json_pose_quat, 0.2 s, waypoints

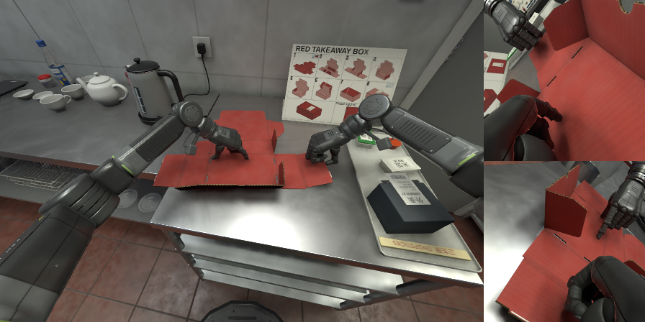R 561 -246 824, 0 0 -100, 1 100 0, 11, tips 16 13 108, 19 35 73, 6 44 74, -10 40 66, -21 39 60. L 605 39 812, 19 -5 -98, 1 100 -5, 76, tips 15 18 119, 15 -102 125, 6 -44 75, -10 -40 66, -22 -39 60. Base. Head 0 38. Camera 151 -2 1276, 69 1 -73, 1 -100 0
{"right": {"position": [0.561, -0.246, 0.824], "rotation": [0.001, 0.003, 1.000, 0.000], "gripper": 0.011, "thumb": [0.016, 0.013, 0.108], "index": [0.019, 0.035, 0.073], "middle": [0.006, 0.044, 0.074], "ring": [-0.010, 0.040, 0.066], "little": [-0.021, 0.039, 0.060]}, "left": {"position": [0.605, 0.039, 0.812], "rotation": [0.095, 0.004, 0.995, -0.023], "gripper": 0.076, "thumb": [0.015, 0.018, 0.119], "index": [0.015, -0.102, 0.125], "middle": [0.006, -0.044, 0.075], "ring": [-0.010, -0.040, 0.066], "little": [-0.022, -0.039, 0.060]}, "base": [0.000, 0.000, 0.000], "head": [0.006, 0.665]}

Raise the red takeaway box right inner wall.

{"right": {"position": [0.560, -0.236, 0.831], "rotation": [0.000, 0.000, 1.000, 0.002], "gripper": 0.008, "thumb": [0.016, 0.017, 0.107], "index": [0.019, 0.035, 0.072], "ring": [-0.010, 0.040, 0.065], "little": [-0.021, 0.039, 0.059]}, "left": {"position": [0.604, 0.041, 0.796], "rotation": [0.088, 0.004, 0.996, -0.002], "gripper": 0.060, "thumb": [0.016, 0.016, 0.120], "index": [0.018, -0.093, 0.127], "middle": [0.007, -0.044, 0.075], "ring": [-0.010, -0.040, 0.067], "little": [-0.021, -0.039, 0.061]}}
